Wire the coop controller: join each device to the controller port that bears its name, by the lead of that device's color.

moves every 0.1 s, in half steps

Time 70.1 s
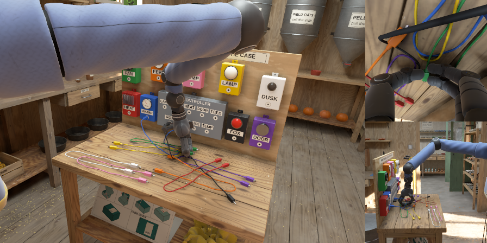C521 R514632491528596501497499600005t500485658i515512658m485513660e531496405

R497504499500500500500i500489494
hold
R497502499
R497488497500498500500
R496470495500496500500e500482496
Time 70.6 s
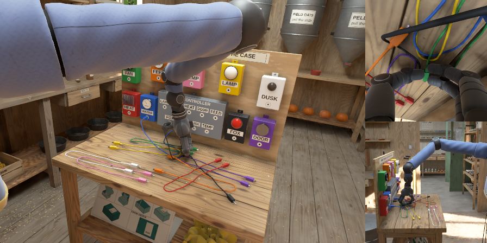C521 R514631490527596501496500600005t500485658i515512658m485514660e531496404

R489450496500490500500i500489495m500484492
R479432498500482500500t500514492i500492497m500487494
R465420500499468498500
R451412504499454498500e499442478
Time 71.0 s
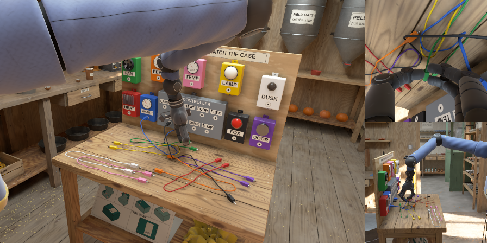C521 R510618490527596505481500598005t500486658i515512659m485514660e531486401

R442416508500444500500t500515491i500490495m500486493e498442477
R439422510500440500500t500517490i500489494m500484492e500450476
R440432512501440497500t500518488i500487493m500482491e499458478
R445438518501438497500t500519487m500481490e500466480
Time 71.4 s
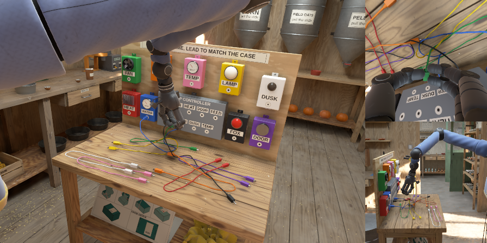C521 R495600493523596519436500577004t500486659i515511659m485514661e530473396

R453446532500438500500i500486493e500476485
R466454546500440500500t500520486i500486492e499484492
R484470557502450499500e498498501
R501486561503464501500e498508510
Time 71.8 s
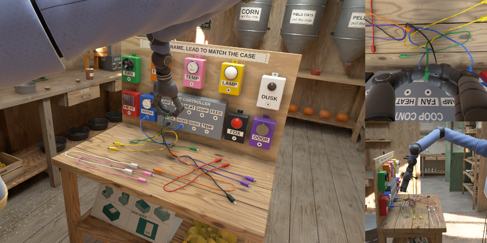C521 R490592504514595527410500544004t500486659i515511659m485514661e529469395

R509500549501478502500
R511502535500488500500
R505500515
Rt500517489i500489494m500483491
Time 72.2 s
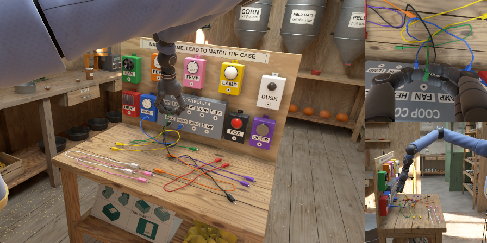C521 R492593511511596527407500537004t500486659i515511659m485514661e528470397

Rt500515491i500491495m500485493
hold
hold
R504496509502500499500
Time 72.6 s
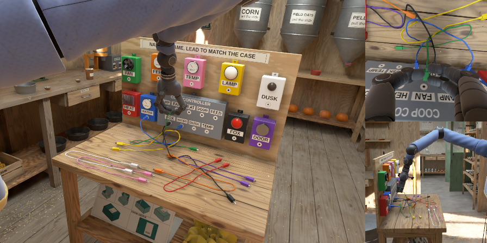C521 R492593511511595528407500537004t500486660i515511659m485513662e528470397

R509494516
R507494515502500499500
R504496514
R503498512
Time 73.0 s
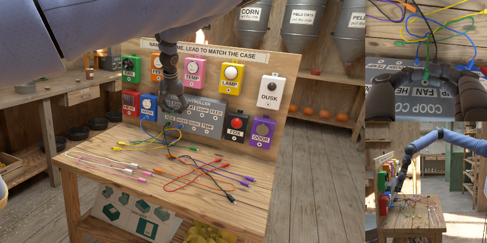C521 R494592514511595529407500537004t500486660i515511659m485513662e528471398

R501498508
R501498506
R501496506
Rt500517489i500489494m500483491
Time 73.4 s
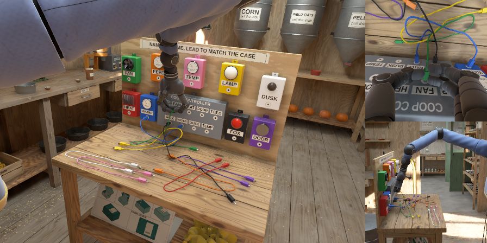C521 R495592516511595529407500537004t500486660i515511659m485514662e527471399

Rt500519487i500487493m500482490
Rt500520486i500486492m500480489
hold
hold
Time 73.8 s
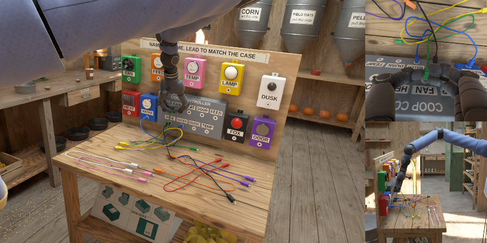C521 R495592516511595529407500536004t500486660i515511660m485514662e527471399

R500498504
R501498508
R505498511
R506498513
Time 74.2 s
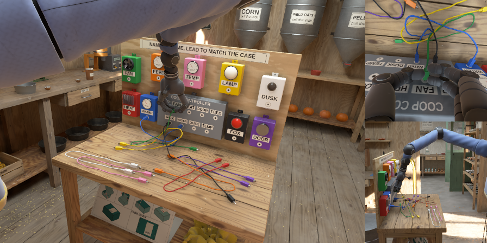C521 R495592517511595529407500537004t500486660i515512660m485514662e527471400

R507498515
R507498516
R507500516
hold
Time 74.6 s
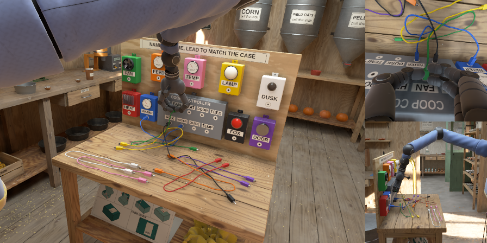C521 R496592518511595529407500536004t500486660i515512660m485514662e527472401

hold
hold
R500498504t500519487i500487492m500482490
R497498499t500508494i500496496m500492494e499496498
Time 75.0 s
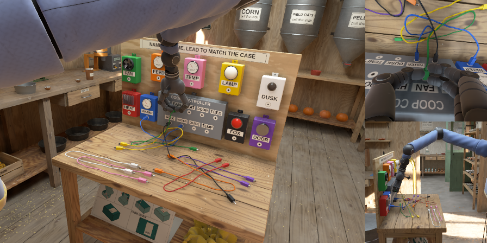C521 R495592518511595529407500536004t500486660i515512660m485514662e527472400

Rt500494497i500509499m500507497
Rt500485501i500515501m500514499
Rt500484500i500517502m500515500
R494492496m500514501
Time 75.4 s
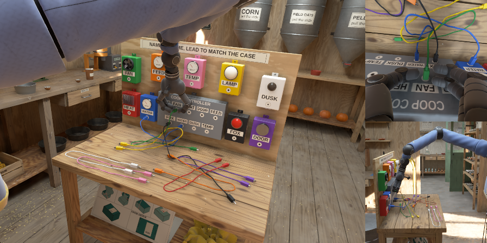C521 R496592518511595529407500537031t500472659i515526660m485526660e527471400

R491490491500498500500t500496500i500504500m500509500
R488486483500494500500m500502500
R474480472500484500500t500501500m500498500
R459476466500472500500m500496500
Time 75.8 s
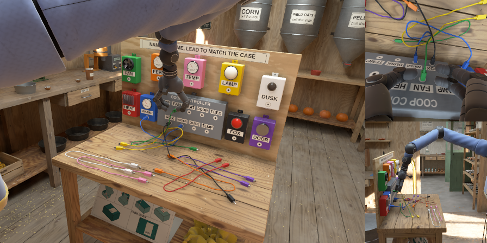C521 R492589514509595530404500528036t500470659i515528660m485530660e528469397

R443482466498458501500
R431492472498446501500e506492484
R424504477497438499500e502496495
R422512482497434499500e500504504
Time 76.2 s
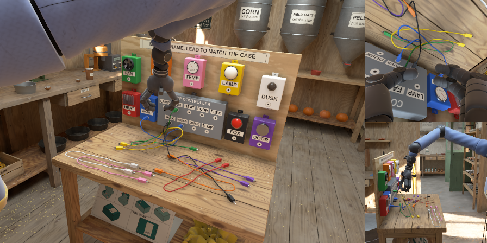C521 R476589507496595529401501485035t500471659i515528660m485528660e529466393

R424522488500434500500e499512512
R429530488500434500500e497516517
R433538486498434501500e492520526
R437546486498436501500e487522534
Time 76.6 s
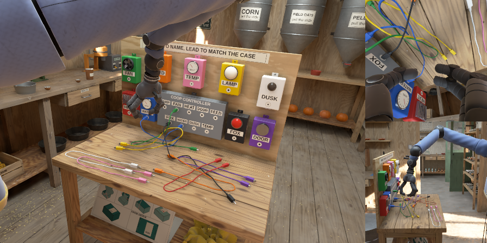C521 R463595505484596524417500444034t500471659i515528660m485528660e527468398

R438554488500436500500e483524540
R439558490500434500500e477524547
R442566489499434498500e472528554
R443572490499438498500e466532561
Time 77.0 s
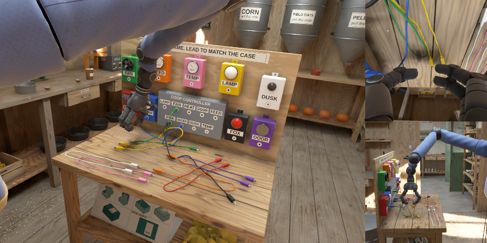C521 R448611502475596511460500408034t500471659i515528660m485528660e521473409

R453572493500450500500e466534557
R466566493500462500500e473538547
R482552495502478499500e495548524
R492536497502490499500e512558508
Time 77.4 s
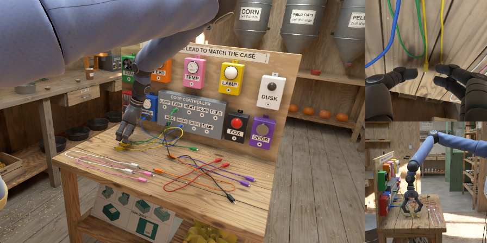C521 R442625501473596504484500401034t500471659i515528660m485528660e516480418

R497518499e512542501
hold
hold
hold
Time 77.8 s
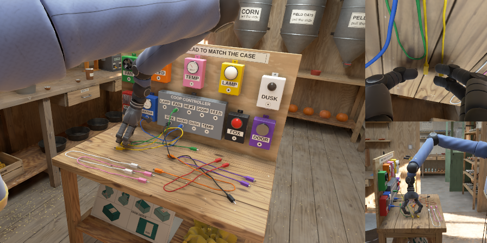C521 R442627501473596504485500401034t500471659i515528660m485528660e517485419

hold
hold
R499506503t500504500i500495500m500495500
R499516507500498500500
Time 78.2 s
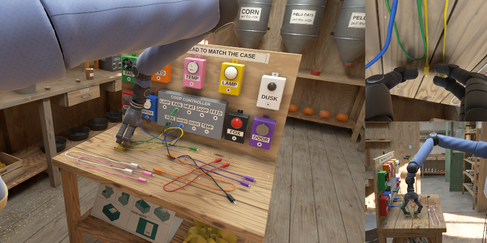C521 R442628501473596504485500401031t500473659i515526660m485525660e517486419

R496522506i500495500
R497520503t500503500i500495500m500495500
R498514501t500503500i500495500m500495500
R497506499t500503500i500495500
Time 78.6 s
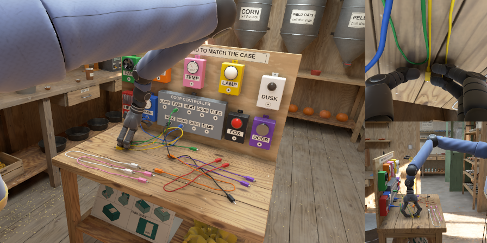C521 R442632502473596504486500401021t500476659i515520659m485520660e516489421

Rt500504500i500496501m500495501
Rt500504500i500496501m500495500
Rt500504500i500496501m500495500
Rt500504500i500496501m500501500
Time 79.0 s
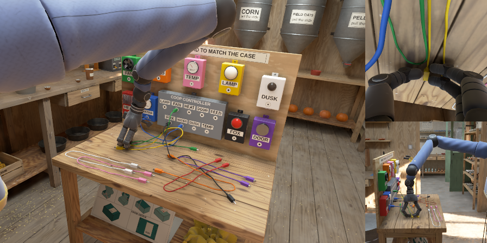C521 R442632502473596504486500401013t500480659i515516659m485515660e516489421

Rt500504500i500496501
Rt500504499i500496500
Rt500504499i500496500
Rt500504500i500496501
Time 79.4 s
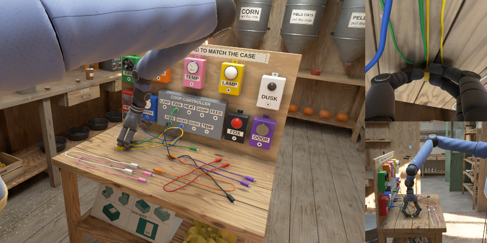C521 R442632502473596504486500401007t500485659i515513660m485517660e516489421

Rt500502499i500498500m500497499
Rt500509494i500493496m500490496
Rt500516489i500487492m500485492
Rt500517488i500485491m500484491
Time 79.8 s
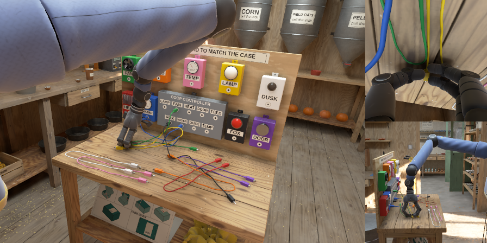C521 R442632502473596504486500401005t500487658i515512659m485515659e516489421

Rt500517488i500485492m500485492
hold
Rt500518488m500484492
hold
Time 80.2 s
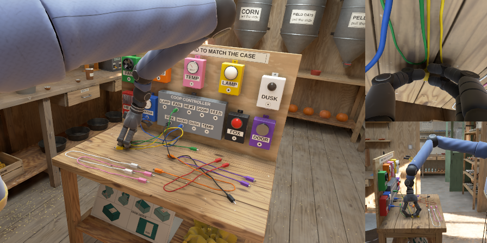C521 R442632502472596504486500401004t500487658i515512659m485515659e516489421

hold
hold
hold
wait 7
R497500499
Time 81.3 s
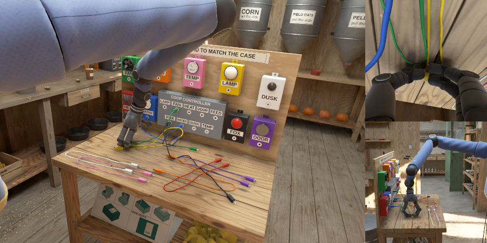C521 R442632502472596504486500401004t500487658i515512660m485515659e516489421

R497490499500502500500
R497474499500504500500
R504450498502514499500
R510432498502526499500i500484491e520468467
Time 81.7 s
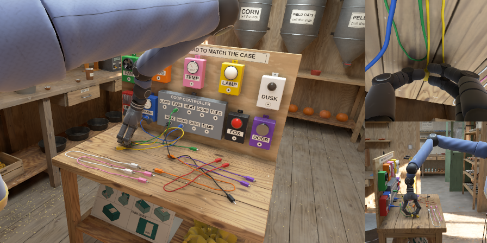C521 R442628502472596504483500401004t500487658i515512660m485515660e518486418

R522428495500542500500e529470456
R531430495498556501500e534478450
R535438495498562501500e536488449
R536448497500564500500e532492453
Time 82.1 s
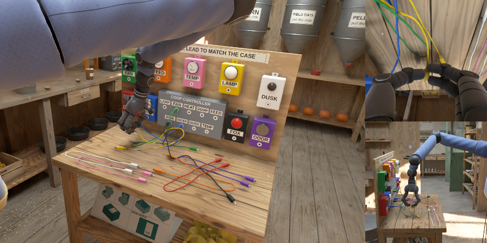C521 R449612501477596516444500417004t500487658i515511660m485515660e525480407

R537454499500564500500e524492461
R534456498498564501500e518490468
R534458498498566501500e513486475
R534456498500566500500
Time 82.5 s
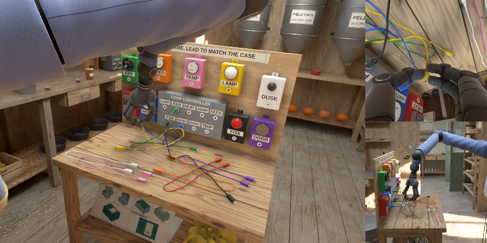C521 R458602501487596525411499455004t500487658i515511660m485515660e529477399

R538458501500566500500
R538462507499566498500e496484500
R540466521497564499500e485484515
R542472536497562499500e479490527
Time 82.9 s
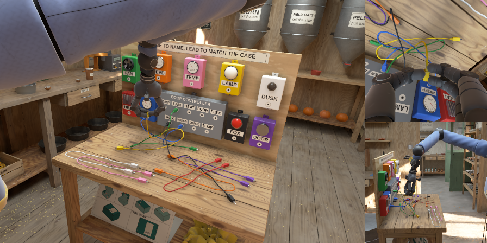C521 R468594504500596528400499504004t500487658i515511660m485515660e529473398

R542484549499554498500e478500534
R536494556499540498500e476506539
R526502548500524500500e480510533
R515504533502514499500
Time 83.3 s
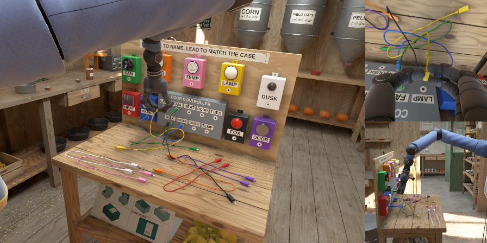C521 R477593515509596526406499535004t500487658i515511660m485515660e523473406

R505500515
hold
hold
R497498499
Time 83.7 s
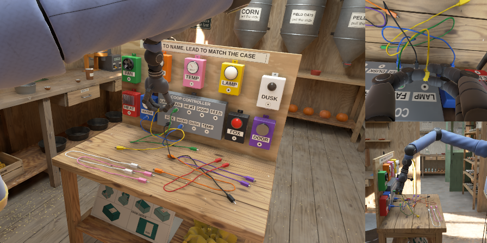C521 R478593517510596526407499537004t500487658i515511660m485515660e523474407

hold
R500498504499500498500
R501494513499502498500
R501492517497504499500
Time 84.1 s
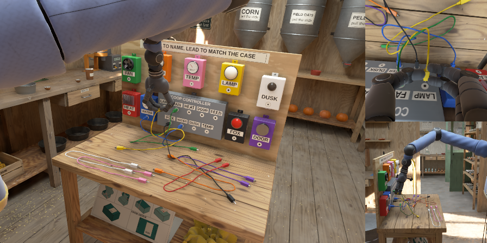C521 R478593518511596526407500538004t500487658i515511660m485515660e522474408

R502494514
R504496514
R504496509
R501496508
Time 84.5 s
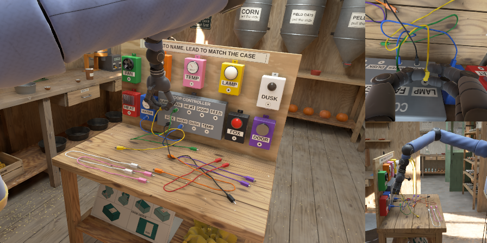C521 R480592522511596525408501539004t500487659i515511660m485515660e520474410

R501496506
R498496505
hold
hold
hold
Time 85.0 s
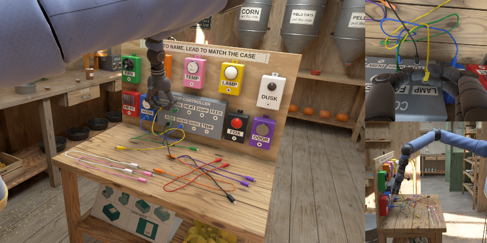C521 R480592522511596525408501539004t500487659i515511660m485515660e520474411

R498498505
R500498509
R500496511
R501496513
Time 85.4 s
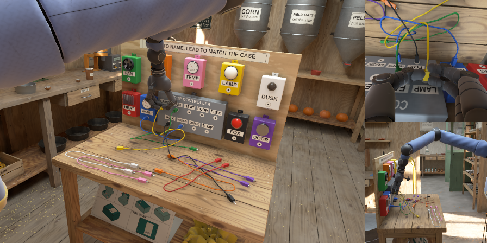C521 R481592523511596525408501539004t500487659i515511660m485515660e519474412

R502498514
R502496514
hold
hold
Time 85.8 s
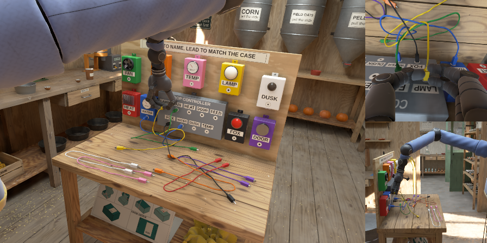C521 R481592524511596525408501539004t500487659i515511660m485515660e519475412

R503498512502500499500t500519487m500483491
R501498506t500515489i500488492m500487492
R497498499t500502497i500500497m500498497
Rt500489501i500512500m500509500
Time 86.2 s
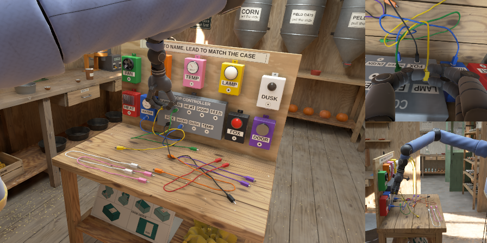C521 R481592524511596525408501539005t500486658i515512659m485515659e520475412

R497496499t500484502i500515500m500513500
Rt500483503i500516502m500513502
R496494495t500491501i500508501m500507501
R492490488t500497500
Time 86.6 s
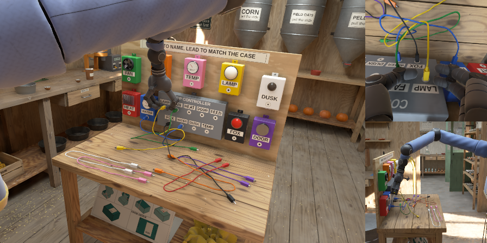C521 R481592524511596525408501539036t500470660i515527660m485527660e520475411

R487486480502502499500e505492491
R474480466505508498500t500501499e506484484
R459478453509516496500e506486484
R436494439514528492500t500501499e496492502
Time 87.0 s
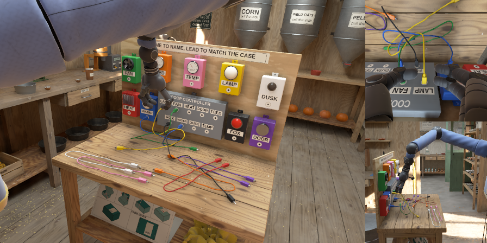C521 R474588515517594530412500548035t500470659i515527660m485528660e521471408

R418514434519538489500e473494532
R419544442519542485500e447508567
R429566455519542483500e421524597
R442578464518540481500e408534607
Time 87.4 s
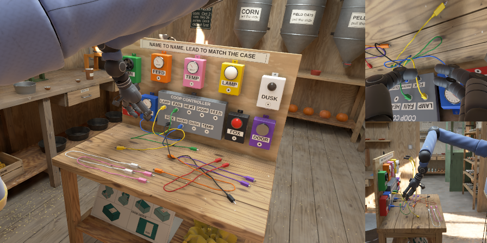C521 R459599503537586536431499572035t500470659i515527660m485528660e510472421

R456584471515538480500e396546610
R468586477513538481500e384558609
R490580491510532483500e389540589
R516570511507524486500e399518567
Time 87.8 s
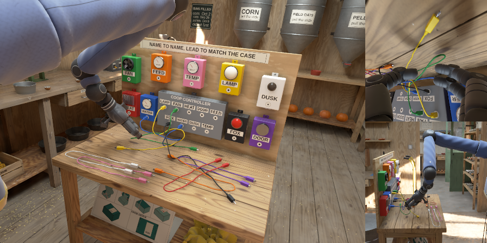C521 R455615500554577533449499586035t500470659i515527660m485528660e486481443

R528548518505516491500e428494539
R526526519e455484518
R516508512499502498500e481488506
R506498504e496496502
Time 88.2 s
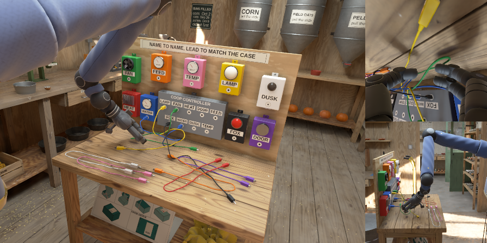C521 R461623504560574530455499590035t500470659i515527660m485528660e474478449

hold
hold
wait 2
R498508501
R501520502
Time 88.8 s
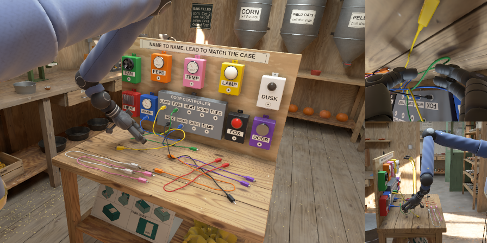C521 R461624504560574530455500590035t500470659i515527660m485528660e474478449

R498530505498498501500
R490534511
R466522517499496503500
R443504523498494505500e473510514
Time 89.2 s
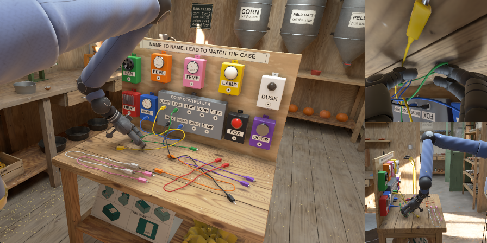C521 R458630507558575531454500589033t500470659i515525658m485528660e473484451

R430502525498492505500e468510516
R427500528498492505500i500505503e468514516
R428500525496492506500e467508515
R428502519496490506500i500506503
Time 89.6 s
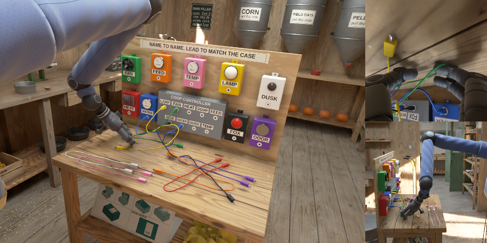C521 R444630512554578532449500586033t500471659i515524658m485528660e465484454

R424502512495486509500i500507503
R423502504493484510500i500507504
R421502496491482510500i500508504
R417504487490480513500i500510504e496500502
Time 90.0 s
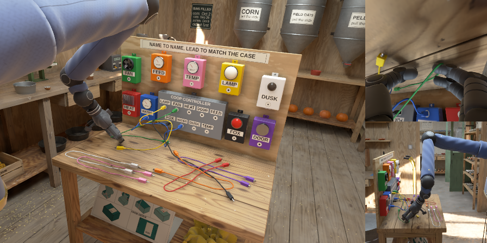C521 R430630514545583533440500580031t500471659i515520659m485528660e464485455

R416504474490478513500i500514504
R416504459491480510500i500518504
R415508446492482508500i500526506
R413512438492484506500i500533508e482506508
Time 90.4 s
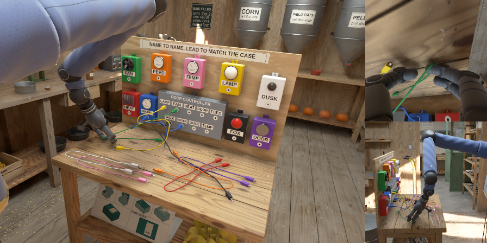C521 R421629507532589534429499570024t500471659i515506654m485528660e469482452

R494498501500500500500t500504500m500496500e507502497 B500500500
R504496518i500541511e499508503
R475506498502504495500i500541509e472514517
R473506493501502493500i500530505e472512517
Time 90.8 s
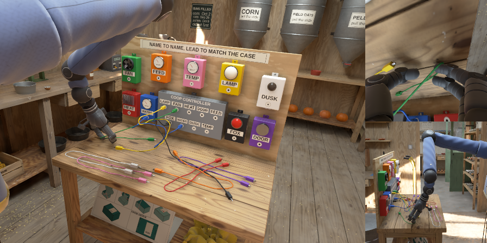C521 R421629507529590533428498569029t500474659i515528661m485524660e473482451

hold
R489502494i500519503
R489502494i500517503
R488500497i500513503
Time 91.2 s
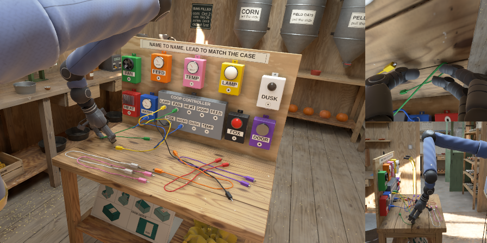C521 R421629506530589533429498570035t500475659i515540663m485524660e472482451

Ri500503501
Ri500495500
Ri500491499
Ri500489498
